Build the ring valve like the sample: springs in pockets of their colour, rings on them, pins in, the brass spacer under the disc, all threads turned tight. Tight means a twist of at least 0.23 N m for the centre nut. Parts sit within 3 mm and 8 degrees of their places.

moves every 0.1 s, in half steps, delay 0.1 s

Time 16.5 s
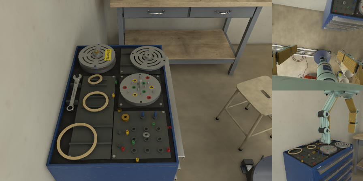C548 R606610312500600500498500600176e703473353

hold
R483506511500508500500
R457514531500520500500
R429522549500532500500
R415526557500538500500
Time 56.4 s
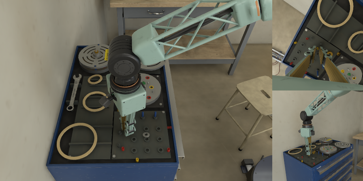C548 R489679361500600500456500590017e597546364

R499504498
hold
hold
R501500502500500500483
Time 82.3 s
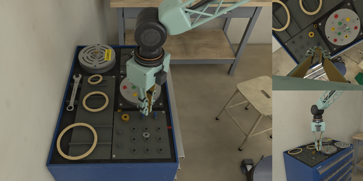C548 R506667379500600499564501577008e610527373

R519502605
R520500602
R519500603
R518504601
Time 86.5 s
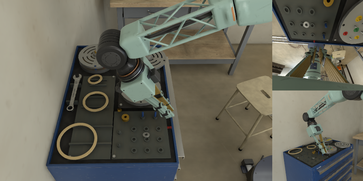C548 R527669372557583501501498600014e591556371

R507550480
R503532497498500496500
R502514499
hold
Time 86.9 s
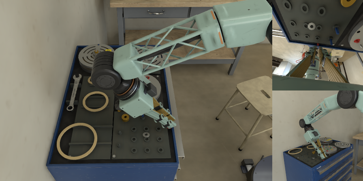C548 R528678369562578503496500600014e585568367

hold
hold
hold
hold
R500514500499500503500
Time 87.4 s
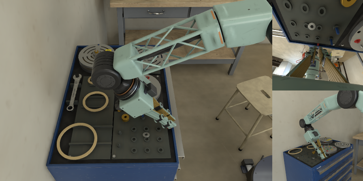C548 R528677368562579502497500600014e586567367

R502528499500500506500
R502528499
R502516499
R500508500
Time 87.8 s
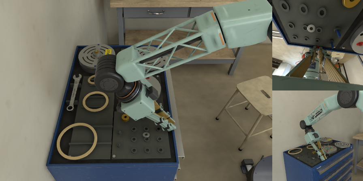C548 R528682368560580502497500600014e586567367

R500502500
R500500500499500503486
hold
R500500500500500500500
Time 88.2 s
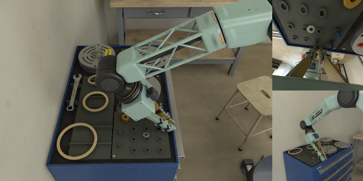C548 R528683368559581502497500600012e586566367

hold
hold
hold
R498478501
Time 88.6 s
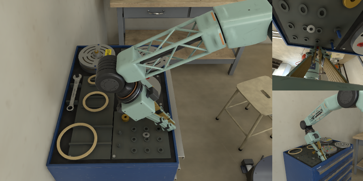C548 R528683368560580502497500600008e586567367

R495454504
R486436512500494500500
R474436521500486500500
R463450531499464498500
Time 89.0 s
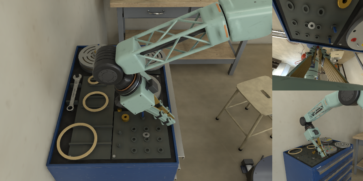C548 R526673370559581503494500600008e587564367

R457468537501440497500
R446488542504428498500
R439496547506424500500
R435500553505424502500
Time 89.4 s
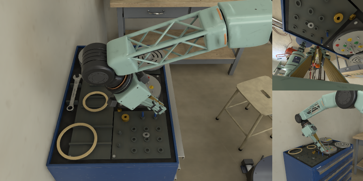C548 R516667378554581525455502589008e586568362

R433500553503424503500
R431502552503424503500
R433504552504424505500
R444516543502434506500
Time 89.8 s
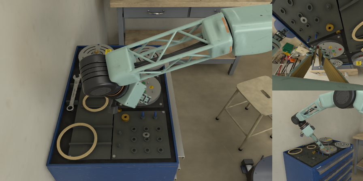C548 R503667389535580549417503555008e586567357

R458528530500450506500
R473540518500470504500
R488542507
R496530502
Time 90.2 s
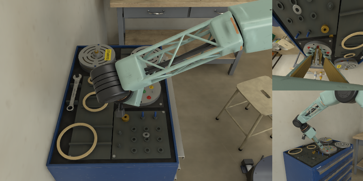C548 R495673395518580557404501529008e589560356

R499514498
hold
hold
hold
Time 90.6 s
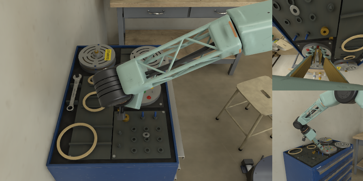C548 R495676395517580557404500528008e589561355

hold
hold
R500500500500500500510
R500500500500500500507
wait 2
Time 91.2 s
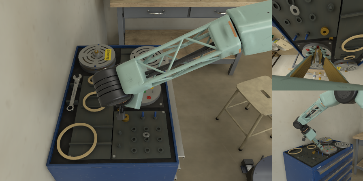C548 R495676395517580557404500528013e589561356

hold
hold
R498492494504500500500
R495480483512500497500
R491482473517502495500
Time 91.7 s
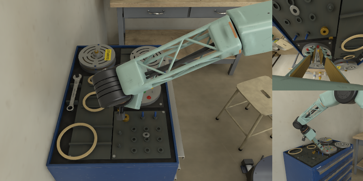C548 R495675395517579558404500528016e589561355

R491504473519502494500
R493518483516502496500
R498516490
hold
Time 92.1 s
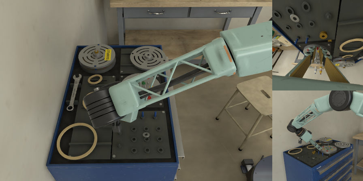C548 R493675390520572566404500529016e586570348

hold
hold
hold
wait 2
R503514501500494500500
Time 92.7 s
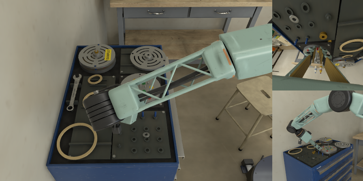C548 R493676390520572566404500529016e585571348

R504526500500490500500
R502526499500490500500
R499518498
R500508500
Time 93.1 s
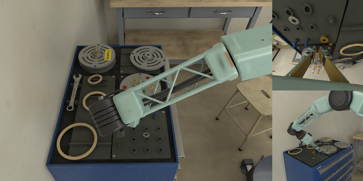C548 R494680390517572568403500524016e586570347

hold
R500500500
R500500500500500500484
hold
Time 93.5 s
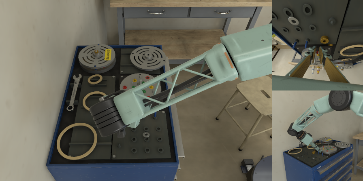C548 R494681390517572568403500524016e586570347

hold
hold
hold
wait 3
R501478502
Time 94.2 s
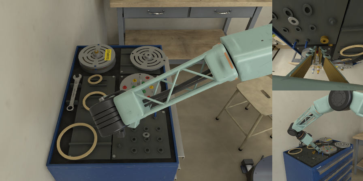C548 R494681390517572568403500524008e586570347

R500458504496500502500
R502456510476502505500
R504472516455504512500
R506486519438504517500
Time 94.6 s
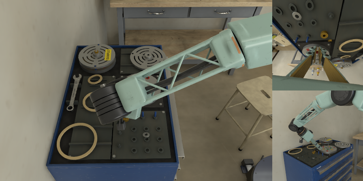C548 R494674391515577561403500524008e588564349

R504490516429504521500
R504494514427504522500
R504496514427504522500
R502496516430502520500
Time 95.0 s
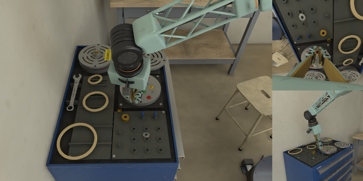C548 R495673394504598521404498527008e598544369

R503496518432502519500
R503498518434504519500
R501498519436504518500
R501498519436502518500
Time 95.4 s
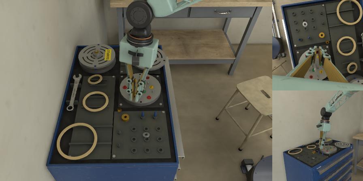C548 R496672397492597478405498530008e605537391

R502502516432502519500
R502504516433504521500
R502510514447504518500
R501516513463502511500
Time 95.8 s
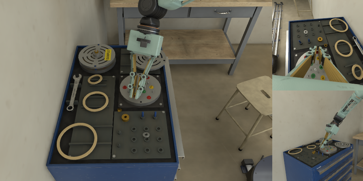C548 R496672400479578441405499532008e607542413

R500516506
R502510504494500500500
R502502499
hold
